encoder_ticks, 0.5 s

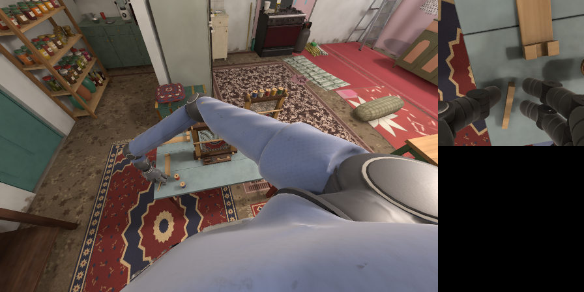R joints 72 -5 -118 71 -63 -8 -77, 656 188 28, -3 -5 -100, -42 -90 6, 24, tips 0 -24 177, 15 23 178, -15 22 178. Torso joints 908. Base. Head -23 53. Camera 126 -31 995, 54 -23 -81, -40 -92 0
2866,1994,711,2858,1329,1953,1177,24,0,-24,177,15,23,178,-15,22,178,908,0,0,2048,1783,2656

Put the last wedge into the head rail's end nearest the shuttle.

2860,1991,707,2847,1331,1954,1172,25,0,-25,177,15,23,178,-15,22,178,908,0,0,2048,1784,2656
